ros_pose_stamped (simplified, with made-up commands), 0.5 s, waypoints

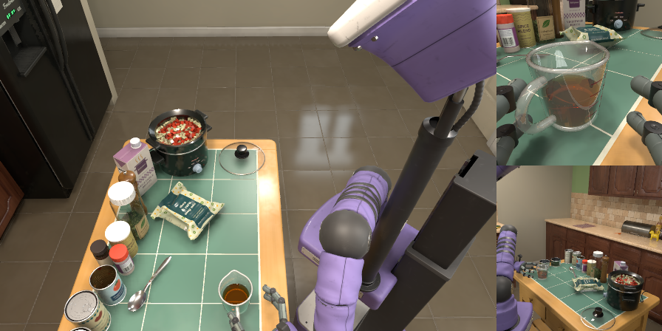R 92 456 52, 98 -14 -16, -14 -99 0, 91, tips 18 -53 147, 18 53 147, -18 53 147, -18 -54 147. Camera -150 713 932, 48 -49 -72, -72 -70 0
pose: {position: {x: 0.0923, y: 0.4556, z: 0.0516}, orientation: {x: 0.760, y: -0.053, z: 0.647, w: 0.045}}
gripper: {position: 0.0909}
thumb: {thumb_x: 0.0184, thumb_y: -0.0535, thumb_z: 0.1469}
index: {index_x: 0.0184, index_y: 0.0534, index_z: 0.1469}
middle: {middle_x: -0.0184, middle_y: 0.0534, middle_z: 0.1469}
ring: {ring_x: -0.0184, ring_y: -0.0540, ring_z: 0.1469}

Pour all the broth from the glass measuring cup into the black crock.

pose: {position: {x: 0.0726, y: 0.4316, z: 0.0520}, orientation: {x: 0.759, y: -0.054, z: 0.647, w: 0.045}}
gripper: {position: 0.0898}
thumb: {thumb_x: 0.0184, thumb_y: -0.0530, thumb_z: 0.1470}
index: {index_x: 0.0184, index_y: 0.0534, index_z: 0.1470}
middle: {middle_x: -0.0184, middle_y: 0.0534, middle_z: 0.1470}
ring: {ring_x: -0.0184, ring_y: -0.0520, ring_z: 0.1469}
